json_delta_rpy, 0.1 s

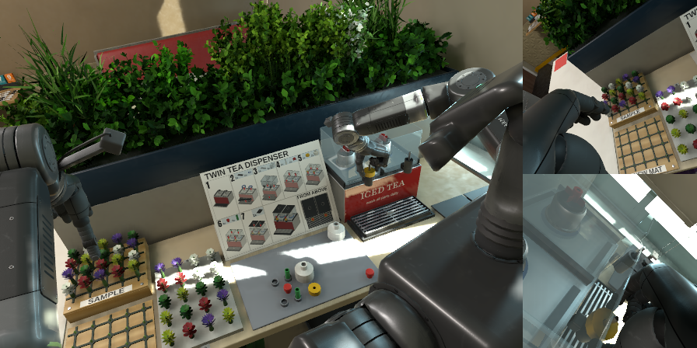R 503 -298 1016, 0 -3 -100, -10 -99 3, 23, tips 18 20 124, 14 72 125, 6 45 70, -10 42 62, -22 41 56. L 378 464 1313, 0 0 -100, -100 0 0, 96, tips 15 12 123, 21 -106 124, 4 -106 125, -13 -107 122, -28 -104 102. Base. Camera -143 393 1670, 74 -36 -56, -51 -85 -13

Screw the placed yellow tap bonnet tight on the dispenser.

{"right": {"grip": 0.23, "thumb": {"thumb_x": -7.7, "thumb_y": 2.4, "thumb_z": -0.1}, "index": {"index_x": 7.9, "index_y": -2.0, "index_z": -0.1}}}
